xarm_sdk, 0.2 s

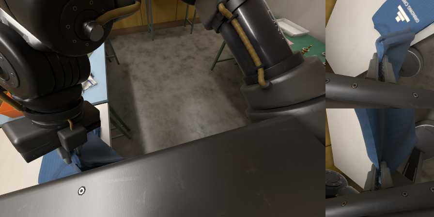R 199 173 1225, -32 39 -86, 54 -67 -50, 7. L 363 307 1225, -31 39 -87, 55 -67 -50, 7. Base. Head -15 60. Camera 115 -19 1492, 48 -13 -87, -26 -97 0
right.set_servo_cartesian([199.1, 173.0, 1225.2, -149.9, 0.3, 39.1])
right.set_gripper_position(54)
left.set_servo_cartesian([363.2, 307.3, 1225.5, -149.9, -0.2, 39.2])
left.set_gripper_position(53)
base.move(0.0, 0.0, 0.0)
head.move(-15.0, 60.1)

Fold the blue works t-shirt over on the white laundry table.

right.set_servo_cartesian([198.5, 174.1, 1225.2, -149.9, 0.3, 39.0])
right.set_gripper_position(36)
left.set_servo_cartesian([362.6, 308.5, 1225.3, -150.0, -0.2, 39.0])
left.set_gripper_position(33)
base.move(-42.9, 0.0, 0.0)
